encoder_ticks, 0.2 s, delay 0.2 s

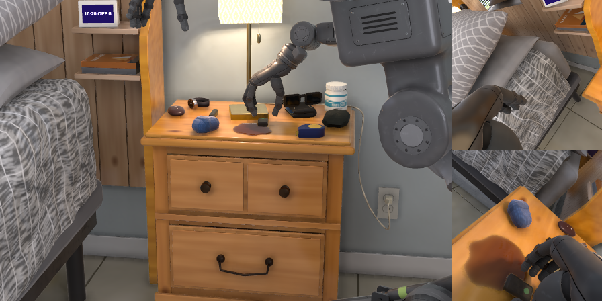R joints 30 53 -24 81 72 -49 -28, 538 -405 39, 0 0 -100, 89 46 0, 38, tips 15 20 124, 21 73 125, 4 74 125, -12 74 122, -27 76 109. L joints 108 8 -91 84 -121 82 -102, 599 -58 307, 0 0 -100, -100 0 0, 96, tips 15 12 123, 21 -106 124, 4 -106 125, -13 -107 122, -28 -104 102. Torso joints 146. Camera -396 1256 549, 51 -80 -31, -84 -53 0
2394,2655,1778,2968,2869,1490,1732,38,15,20,124,21,73,125,4,74,125,-12,74,122,-27,76,109,3273,2136,1016,3000,668,2981,892,96,15,12,123,21,-106,124,4,-106,125,-13,-107,122,-28,-104,102,146

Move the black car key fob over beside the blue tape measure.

2400,2628,1768,2930,2864,1508,1707,38,15,20,124,21,73,125,4,74,125,-12,74,122,-27,76,110,3274,2136,1016,3000,668,2981,892,96,15,12,123,21,-106,124,4,-106,125,-13,-107,122,-28,-104,102,146
